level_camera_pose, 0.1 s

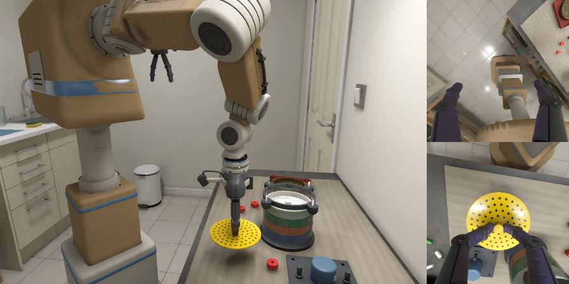R 47 366 575, 0 100 1, 6 -1 100, 12, tips 0 -14 146, 0 15 146. L -215 23 1125, 0 100 0, 65 0 -76, 126, tips 0 75 146, 0 -74 147. Base. Camera 467, 0 25 97, 100 2 0
R512591394500600501506499600012t500500500i500500500 L446506531500600500565500424126t500500500i500500500 B500500500

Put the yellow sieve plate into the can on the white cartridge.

R513580394500600501509499600000t500511496i500484494
